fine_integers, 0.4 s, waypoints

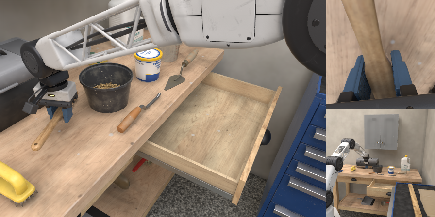R 832 697 950, 0 0 -100, 36 93 0, 30. Camera 180 591 1437, 77 -24 -60, -26 -96 5
83235,69674,94962,-5703,-30878,1,2951

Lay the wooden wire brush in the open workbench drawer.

76884,63747,97459,-3669,-31225,-27,0
